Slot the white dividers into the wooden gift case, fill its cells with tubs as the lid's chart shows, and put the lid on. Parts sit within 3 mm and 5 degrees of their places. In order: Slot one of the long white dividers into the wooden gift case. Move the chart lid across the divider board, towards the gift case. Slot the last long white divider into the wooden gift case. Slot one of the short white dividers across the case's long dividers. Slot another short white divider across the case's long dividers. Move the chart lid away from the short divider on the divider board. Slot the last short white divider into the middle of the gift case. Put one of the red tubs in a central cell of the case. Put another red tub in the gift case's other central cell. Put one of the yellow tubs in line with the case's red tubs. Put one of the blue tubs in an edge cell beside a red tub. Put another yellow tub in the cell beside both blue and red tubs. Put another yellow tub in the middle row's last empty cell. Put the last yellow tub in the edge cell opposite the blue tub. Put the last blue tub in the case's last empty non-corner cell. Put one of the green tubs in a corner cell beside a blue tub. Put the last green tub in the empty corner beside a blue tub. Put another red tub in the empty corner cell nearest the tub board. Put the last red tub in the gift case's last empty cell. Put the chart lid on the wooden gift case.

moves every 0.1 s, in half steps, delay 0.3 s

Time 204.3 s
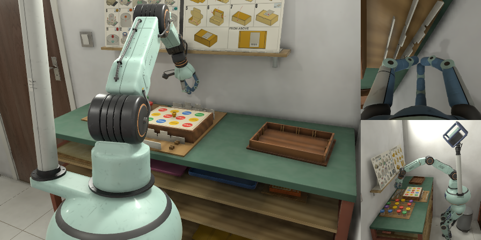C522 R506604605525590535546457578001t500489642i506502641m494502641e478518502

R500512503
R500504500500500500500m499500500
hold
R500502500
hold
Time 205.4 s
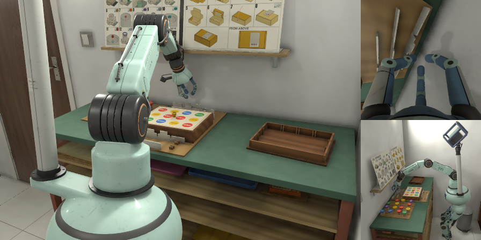C522 R504610609525590536551456574022t500481646i516509646m483510647e477523505

R499522498
R500512500
hold
hold
Rt500504500i496498500m505497500
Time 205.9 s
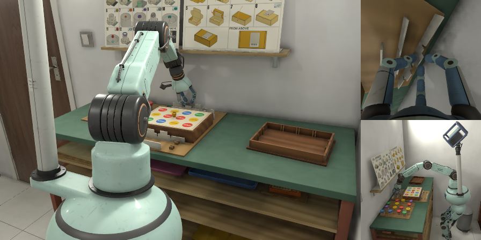C522 R503619608523591534553459574022t500481646i516509646m483510647e478528507

hold
Rt500504500i496498500
Rt500504500i496498500m505497499
Rt500504500i496498500m505497500
Rt500504500i496497500
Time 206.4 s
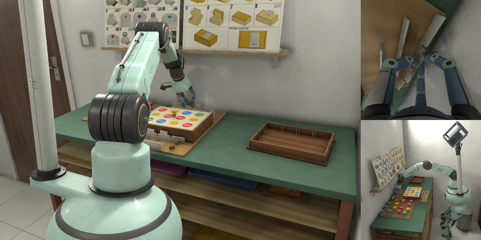C522 R503620608523591534553459575015t500484646i513508646m487507647e478528507

Rt500505500i496497500m504498500
Rt500499500i496497500m505497500
Rt500499500i495497500m501499500
Rt500502499i498499499m502498499
Rt500508497i494496496m506496495
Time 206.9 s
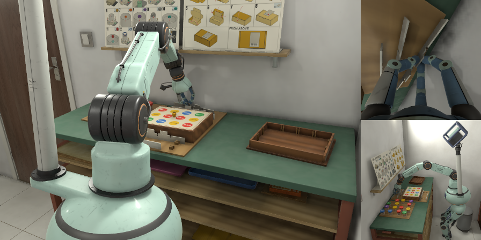C522 R503620608523591534553459575005t500489647i509506647m492505647e478528507

Rt500512495i490494492m512493492
Rt500513494i487492491m515491490
Rm514492491
hold
hold
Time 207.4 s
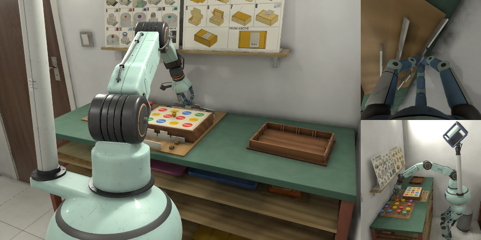C522 R503620608523591534553459575001t500489647i506504646m494504646e478528507

R496476495
R494450489
R496422481
R503414470
R527430452496500501500
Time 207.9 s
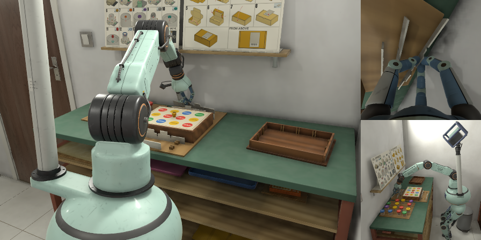C522 R502616607523591534553459574000t500490647i506504646m494504646e477527507

R553458433491498504500
R569478426490498507500
R573488423493498508500
R573492423492498506500
R571492425492498506500
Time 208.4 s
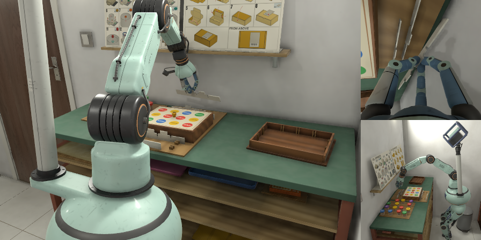C522 R509599595521593531553463576000t500490647i506504646m494504646e479511497

R573494423490498507500
R573494423490498507500
R573494423492500506500
R571496425491500504500
R570496423491498504500
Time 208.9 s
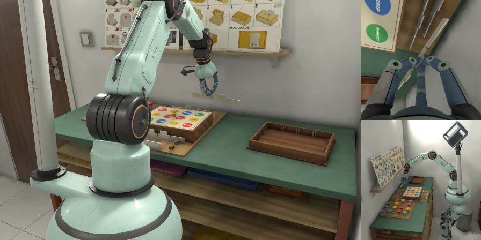C522 R529597574515596525553471580000t500490647i506504646m494504646e489502486

R571500422492498506500
R570502423492498506500
R569502421490498507500
R569502421492498506500
R569504421492498506500
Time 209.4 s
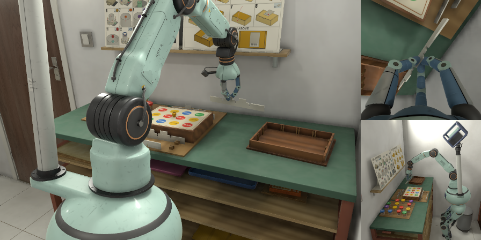C522 R549597553509598518553480582000t500490647i506504646m494504646e497498477

R569506421492498506500
R570508420492498506500
R569508419492498506500
R567508420492498506500
R566508421492500506500
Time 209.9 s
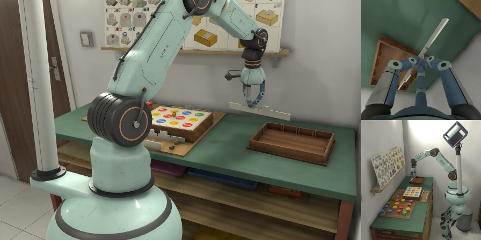C522 R567598531503599511552489585000t500490647i506504646m494504646e507498471

R564510425491500504500
R553520441492498503500
R536534458
R517532480498500501500
R505522494
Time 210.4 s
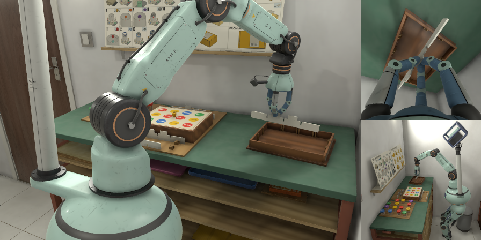C522 R585601510497600504552498586000t500490647i506504646m494504646e518503465

R500512500
R500506500
hold
hold
hold
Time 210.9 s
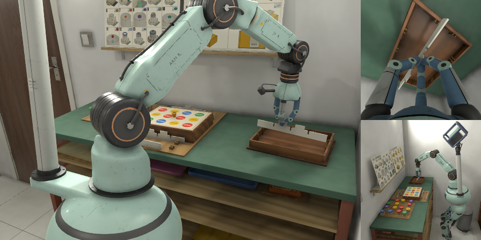C522 R589607506496600503551500586000t500490647i506504646m494504646e523507464

R500502500
R500506500
R500510500
R500512500499500498500
R502512499
R500510497
R500510497500502500500
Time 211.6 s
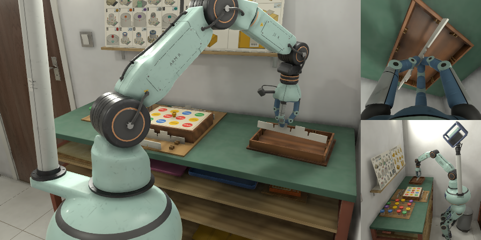C522 R589608506496600503551499586000t500490647i506504646m494504646e523507464

R500512500
R500512500
R502508499
R503504498499500498500
R503504498498500497500
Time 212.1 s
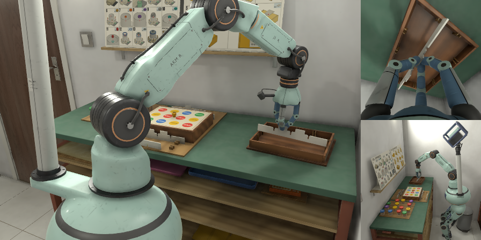C522 R589611505497600502552500585000t500490647i506504646m494504646e524508465

R500506500498500497500
R498508501496500495500
R498510501496500495500
R498510501498500497500
R497510502498500497500
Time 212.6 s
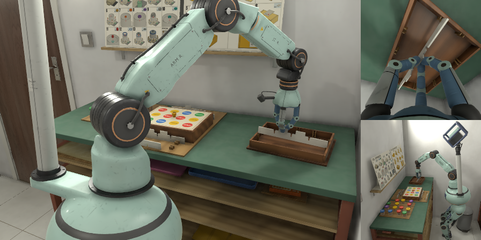C522 R589613505499600501552500585000t500490647i506504646m495504646e524509465

R498510501
R498510501
R500510500
R500510500
R500510500
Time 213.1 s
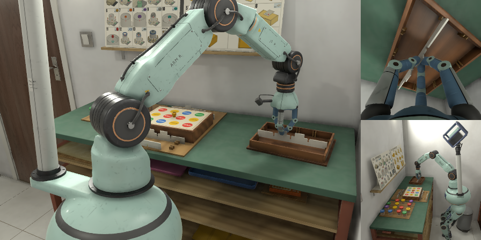C522 R589616505502600499552500585000t500490647i506504646m495504646e523509467

R500510500
R500512500
R500512500
R500510500
R500508500
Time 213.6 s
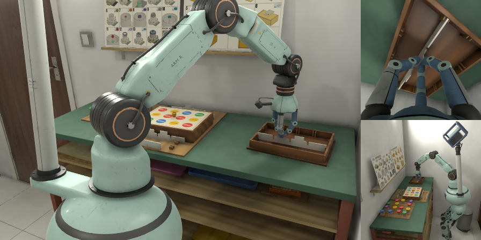C522 R589619505502600499552500585000t500490647i506504646m495504646e524511467

hold
R500500500
hold
hold
hold
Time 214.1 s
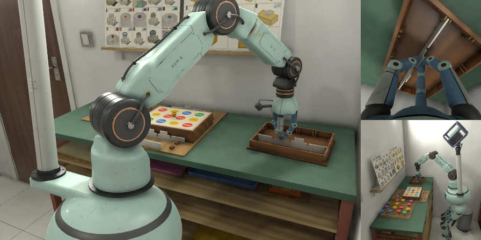C522 R589620505502600499552500585000t500490646i506504646m495504646e525511467

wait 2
Rt500507497i492495495m509494495
Rt500502499i498499499m502499499
Rt500498500i501501500m499501500
Rt500496500i503502500m497502500
Rt500494500i506503500m493504500
Rt500492500i507503500m492503500
Rt500496500
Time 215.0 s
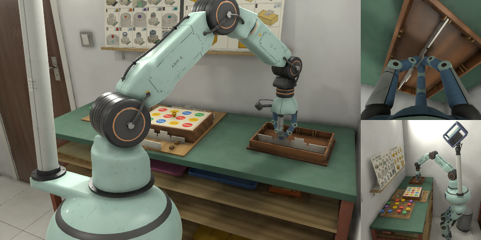C522 R589620505502600499552500585002t500489647i507505646m494505647e525511467

Rt500499500
hold
Ri501500500
hold
hold
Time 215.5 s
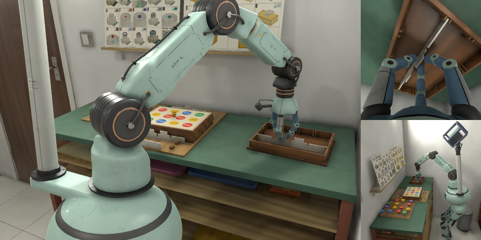C522 R589620505502600499552500585018t500482647i514509646m486508647e525511467

hold
R500476500t500492500i507504500m493504500
R500448500i508504500m492504500
R494420502m493504500
R483410508
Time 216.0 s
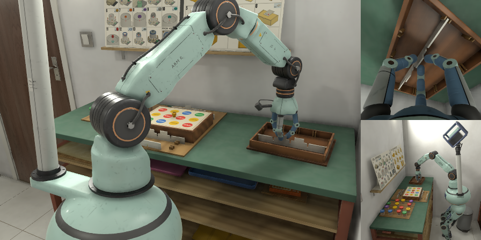C522 R589620505502600499552500585018t500482647i515509646m485509647e525511467

R454428522
R426456535499500498500
R408476544498500497500
R405486543
R403490545497500500500
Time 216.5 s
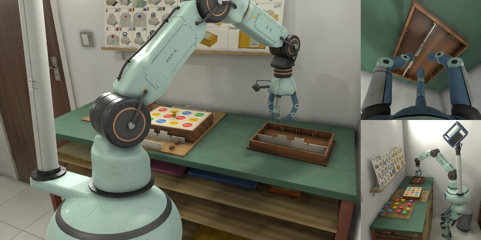C522 R584602507502600499552500585035t500474647i522513646m477513647e517502465

R406492545497500500500
R405494546499500498500
R403496545499500498500
R403498545
R406500545499500498500
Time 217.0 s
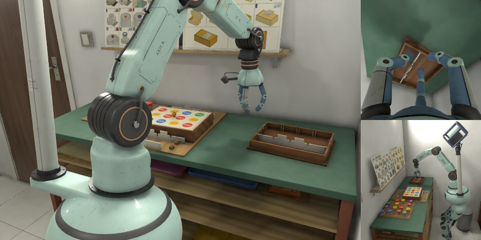C522 R556597521505600497552500585035t500474647i523513646m477513647e499491467

R405500546
R402502546499500498500
R403506545499502498500
R406508545
R405508546499500498500
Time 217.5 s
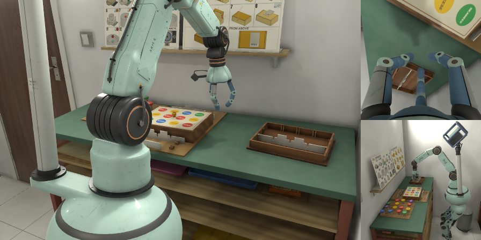C522 R533596532507600496552500585035t500474647i523513646m477513647e490489470

R405508546
R406510545499500498500
R412510543
R426514535500500500500
R443518527500500500500
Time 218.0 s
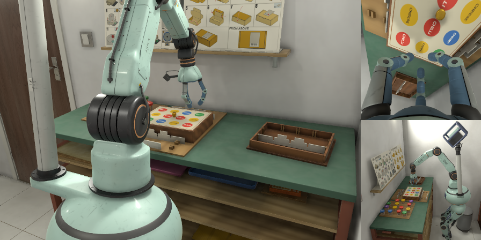C522 R503598545510599494553500585035t500474647i523513646m477513647e478491477

R466520515
R488518507
R500512500
R502506499
R500502500500500500500
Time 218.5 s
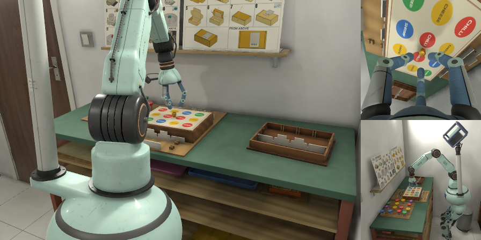C522 R488603552511599494553500585035t500474647i523513646m477513647e474494483

hold
hold
hold
R502512499
R503526498
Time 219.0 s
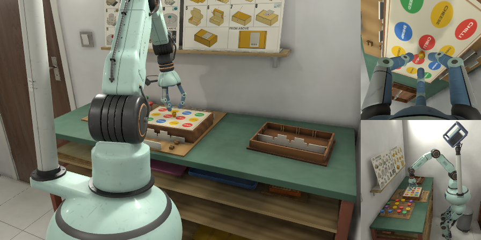C522 R488604552510599494553500585035t500474647i523513646m477513647e474495483

R503530498
R502528499
R500522500
R500514500
R500506500
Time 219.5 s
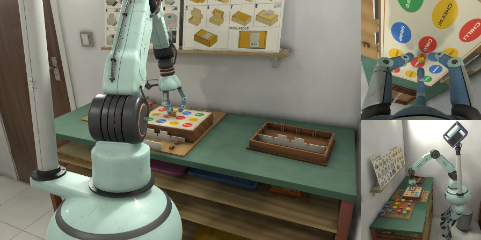C522 R488610552510599494553500585035t500474647i523513646m477513647e474497486

hold
Rt500506500i496498500m505497500
hold
Rt500506500i496498500
Rt500506500i496498500m505497500
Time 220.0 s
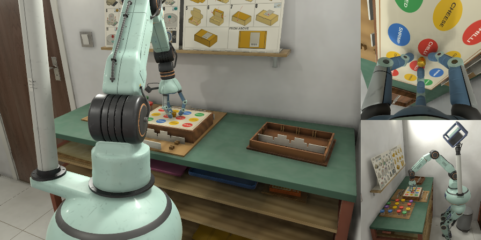C522 R488612552510599494553500585035t500475647i523513646m477513647e475498486

Rt500506500i496498500m505497500
Rt500506500i496498500m505497500
Rt500506500i496498500m505497500
Rt500501499i496498500m505497499
Rt500503499i499499500m503499499
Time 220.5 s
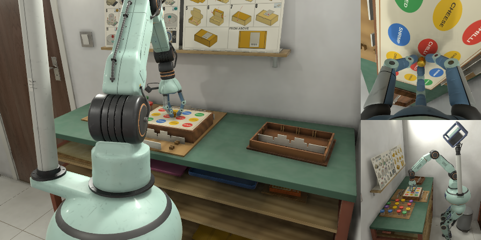C522 R488612552510599494553500585019t500484647i517509647m485509647e475497486

Rt500507496i493496496m508495495
Rt500513494i487493492m514492491
Rt500515492i484491490m517490489
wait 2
R500482500t500513493
R500462500
R500450500
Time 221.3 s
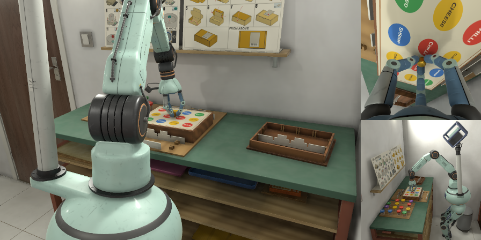C522 R488612552510599494553500585013t500487646i514508646m487507647e475498486

R500446500
R508446497
R521454494
R549472489
R572490483
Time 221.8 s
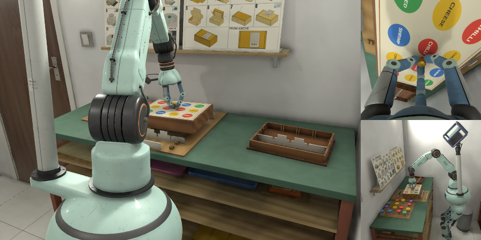C522 R489601552510599494553500585013t500487646i514508646m487507646e474494482

R584498479
R586498478
R573502481
R555506487498500501500
R532510493
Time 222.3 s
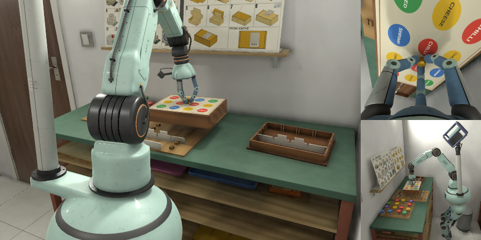C522 R508597548510599494553500585013t500487646i514508646m487507646e481492478

R512512499499500498500
R502508499
hold
R500498500
hold
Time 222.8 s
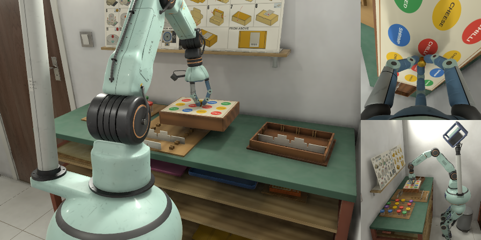C522 R516599546510599493553501585013t500487646i514508646m487507646e484493479

hold
hold
R499512498503502500500
R499526498504504502500
R500536497502504503500
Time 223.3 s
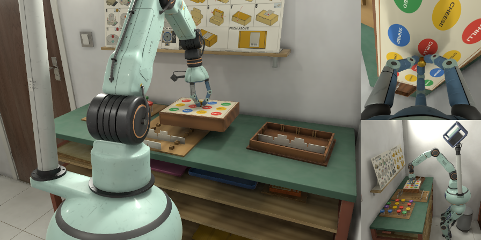C522 R516599546510599493553501585013t500487646i514508646m487507646e484493479

R500540500
R500534500
R499526498
R499518498
R500514500t500510495i488494493m512493493
